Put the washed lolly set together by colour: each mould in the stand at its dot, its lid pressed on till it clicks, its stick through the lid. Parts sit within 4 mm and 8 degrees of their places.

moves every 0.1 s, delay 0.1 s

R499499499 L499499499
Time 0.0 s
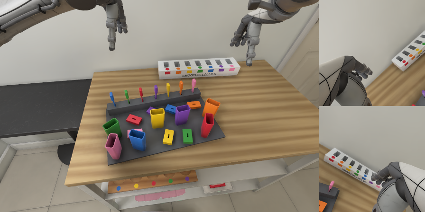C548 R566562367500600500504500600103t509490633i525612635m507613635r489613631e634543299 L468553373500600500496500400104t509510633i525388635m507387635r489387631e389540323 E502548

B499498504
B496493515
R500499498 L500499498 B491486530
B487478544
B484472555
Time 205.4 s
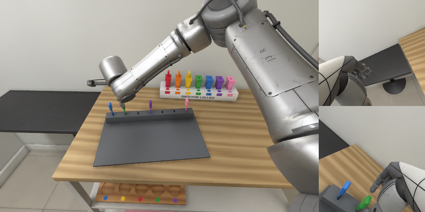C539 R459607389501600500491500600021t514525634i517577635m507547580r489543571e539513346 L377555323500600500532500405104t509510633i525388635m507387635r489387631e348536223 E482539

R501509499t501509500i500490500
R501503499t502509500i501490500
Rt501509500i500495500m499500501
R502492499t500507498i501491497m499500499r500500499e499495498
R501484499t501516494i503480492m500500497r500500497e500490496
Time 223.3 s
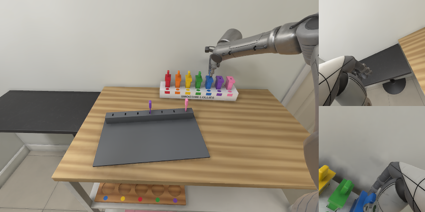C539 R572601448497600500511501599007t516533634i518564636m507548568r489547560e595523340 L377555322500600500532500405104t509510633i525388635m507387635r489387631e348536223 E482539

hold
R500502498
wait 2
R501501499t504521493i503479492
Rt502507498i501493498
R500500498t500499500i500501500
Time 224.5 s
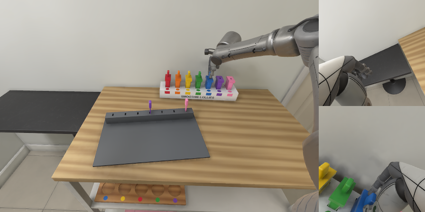C539 R572602448497600500511500599011t515530634i518567635m507548568r489547560e595524341 L377555323500600500532500405104t509510633i525388635m507387635r489387631e348536223 E482539

R500490498t499491500i499512500m500499506r500497506
R499483498t498490500i499512500m499500507r500497507
R496477495t498490500i499511500m499500507r500498507
R489474491m500500506e497485497
R475478481500498499500t500497500r500500503e498481494
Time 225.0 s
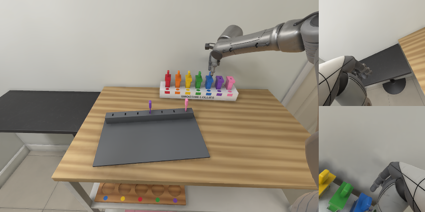C539 R571595447497600500511500599031t513517634i516583636m506547577r489543569e596521339 L377555322500600500532500405104t509510633i525388635m507387635r489387631e348536223 E482539

R461483473500497499500m500500502e499481493
R453490467499497500500r500500501e499485494
R450495465499496500500e500493497
R450500465499496500500m500500501e500500500
R450502465500496500500e495499503
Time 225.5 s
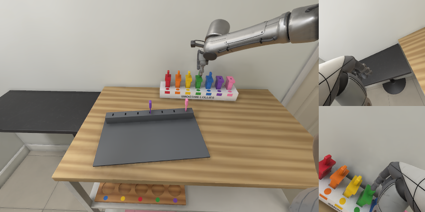C539 R549588433498600500506500600034t513516634i516585636m507547580r489543571e597512335 L377555323500600500532500405104t509510633i525388635m507387635r489387631e348536223 E482539

R449503465500496500500e489497505
R449504464499496500500e485496506
R449506464499497500500e481496508
R450506465499497500500e477497510
R450507466500496500500e475498511
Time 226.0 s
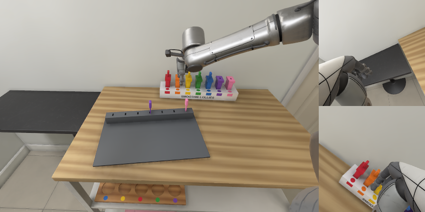C539 R522591414499600500500500600034t513516634i516585636m507547580r489543571e593510337 L377555323500600500532500405104t509510633i525388635m507387635r489387631e348536223 E482539

R451509466500496500500e472499511
R452510466499496500500e469500512
R454511467499496500500e468502512
R461511472500497500500e470504511
R470511478500498500500e475505509
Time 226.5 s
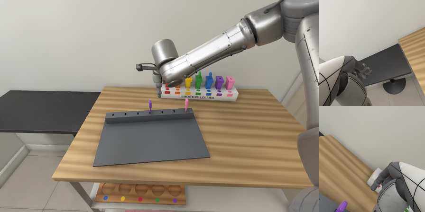C539 R497596397500600500493500600034t513516634i516585636m507547580r489543571e579509342 L377555323500600500532500405104t509510633i525388635m507387635r489387631e348536223 E482539

R481509486
R490507492
hold
R500501499500499500500
hold
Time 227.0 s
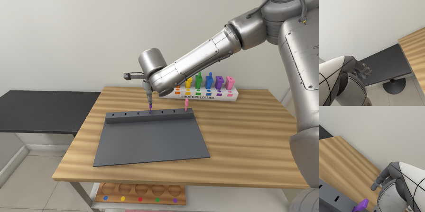C539 R489600392500600500492500600034t513516634i516585636m507547580r489543571e571511345 L377555323500600500532500405104t509510633i525388635m507387635r489387631e348536223 E482539

R502499499
R502500499t500501500i500498500
R502507500t501504500i500494500
R502514500t501508500i500491500
R502519500t502510500i500489500
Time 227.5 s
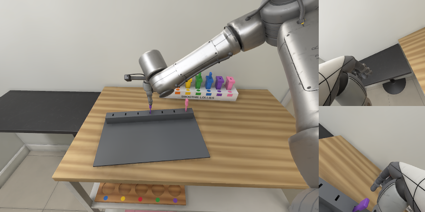C539 R489603392500600500491500600030t513518634i516581636m507547580r489543571e571512345 L377555323500600500532500405104t509510633i525388635m507387635r489387631e348536223 E482539

R502519500t501510500i500489499
R502515500t501509501i500489500
R501509499t502509500i501489500
R501504499t502510500i501495500
R501499499t500501499
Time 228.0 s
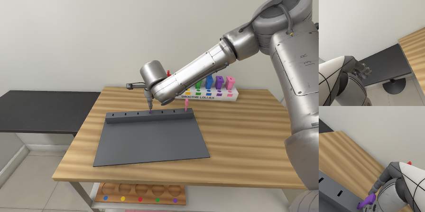C539 R489610392500600500491500600009t515531635i517566636m507547580r489543571e570518347 L377555323500600500532500405104t509510633i525388635m507387635r489387631e348536223 E482539

R501491499t501510497i502488496m500500498r500500499e498493498
R501482499t502520493i504476491m500500496r500500497e499487495
R501472499t503528489i505472487e502484493
R504467500t503528490i504473488m500500497r500500497e505482492
R517470507500501500500t503529489i504472487m500500497r500500497e514483490
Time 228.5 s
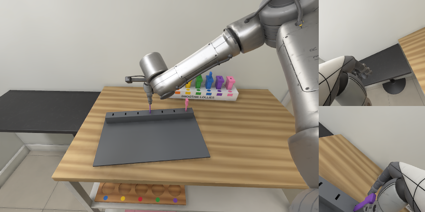C539 R489602392500600500491500600007t516532634i517564635m507548577r489543568e571513345 L377555323500600500532500405104t509510633i525388635m507387635r489387631e348536223 E482539

R531477515t503529489i505473488m500500497r500500497
R544480523500502500500t503529489m500500497r500500497
R553481528500503500500t503528490i504472488m500500497r500501497
R557482529500503500500t503528489m500500497r500501497e534497485
R557484529500503500500t503528489m500500497e530498485
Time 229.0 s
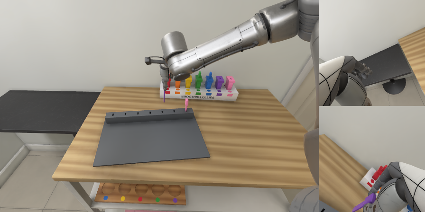C539 R509590403500600500494500600007t516532634i517564636m507548572r489544563e585508339 L377555323500600500532500405104t509510633i525388635m507387635r489387631e348536223 E482539

R556484529t503529489m500500497r500501498e526500487
R557485530500502500500t503528489m500500497e524502488
R557486530500503500500t503528489m500501498r500501499e520503490
R557487529500503500500t503528489r500502499e516504492
R557488529501503499500t503528490e512504494
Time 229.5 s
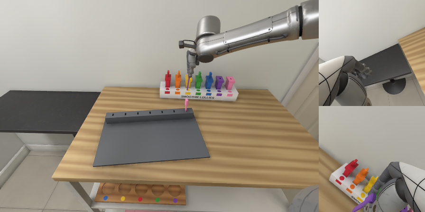C539 R539583419499600499498501600007t516533634i517565636m507548568r489545561e600508331 L377555323500600500532500405104t509510633i525388635m507387635r489387631e348536223 E482539

R557488529501503499500t503528490e509505496
R557488529501503500500t503528490e506506499
R557489529501503500500t503528490i505472487e502507502
R556490529501503499500t503528489e498509506
R554492528500503499500t503528489e494511510
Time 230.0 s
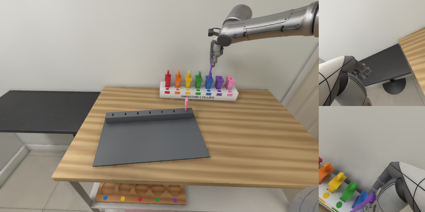C539 R569577436499600500504500600007t516533634i518564636m507549568r489547560e605510329 L377555323500600500532500405104t509510633i525388635m507387635r489387631e348536223 E482539

R547494525t503528489e491511511
R539497520501502499500t503528490
R526500513t503528490
R515502507t504528490
R505501502t504528490
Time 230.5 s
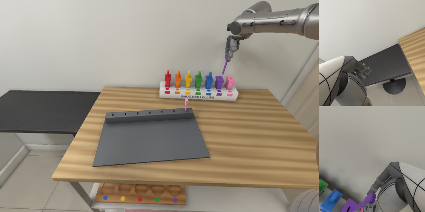C539 R590576447500600500507500600007t516533634i519564636m507549568r489547560e603516333 L377555323500600500532500405104t509510633i525388635m507387635r489387631e348536223 E482539

Rt504528489
Rt504528489
Rt504528489
hold
hold
R496503500500504499500
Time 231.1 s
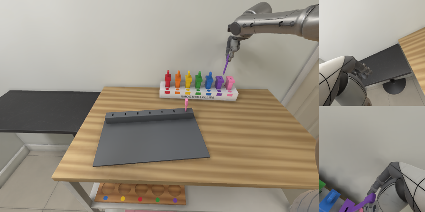C539 R591576447500600500507500600007t516533634i519564636m507549568r489547560e603517334 L377555323500600500532500405104t509510633i525388635m507387635r489387631e348536223 E482539

R492508500501506498500
R491511500501506498500
R494511500501505498500
R496509499501503499500
R499507499
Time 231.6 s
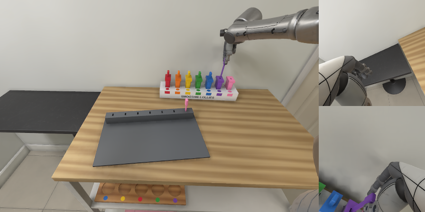C539 R588581448503600501516498599007t516533634i519564636m507549568r489547560e601517335 L377555323500600500532500405104t509510633i525388635m507387635r489387631e348536223 E482539

R501507498
R500507498
R500504499
hold
hold
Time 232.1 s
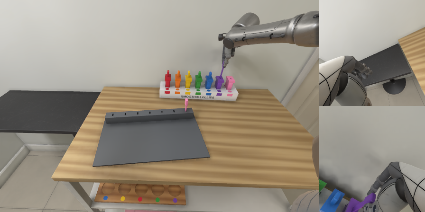C539 R588585448503600501516498599007t516533634i519564636m507549568r489547560e601518335 L377555323500600500532500405104t509510633i525388635m507387635r489387631e348536223 E482539

R500499498
R500500498
R500507498e495502505
R500515499e494505506
R499522499
R500526499500501500500t507528490
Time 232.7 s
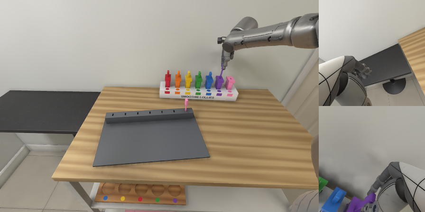C539 R587589448503600501516498599007t516533634i519564636m507549568r489547560e600519336 L377555323500600500532500405104t509510633i525388635m507387635r489387631e348536223 E482539

R501527498t507528490
R501525498t507528490
R500518498t507528490
R499510499t507528490
R499503499t507528489
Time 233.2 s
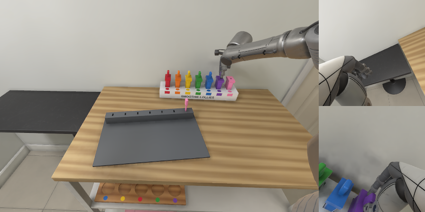C539 R588602448503600501517498599007t516533634i519564636m507549568r489547560e600525338 L377555323500600500532500405104t509510633i525388635m507387635r489387631e348536223 E482539

Rt508528489
Rt508528490
Rt508528490
Rt506521493i502478491
Rt502507498i500492497
Rt500499500i501500500
